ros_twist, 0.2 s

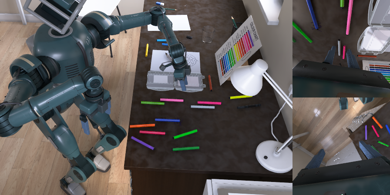R 400 -221 1064, -1 -1 -100, 0 100 -1, 110. L 493 315 884, 26 9 -96, -32 95 0, 35. Base. Camera 972 -772 1937, -39 60 -70, 83 55 1

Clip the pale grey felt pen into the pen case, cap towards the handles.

right_twist: {linear: {x: 0.000, y: 0.000, z: 0.000}, angular: {x: 0.00, y: 0.00, z: 0.00}}
right_gripper: {position: 0.110}
left_twist: {linear: {x: 0.172, y: 0.041, z: -0.118}, angular: {x: 0.11, y: -0.32, z: 0.41}}
left_gripper: {position: 0.027}
cmd_vel: {linear: {x: 0.000, y: 0.000}, angular: {z: 0.00}}
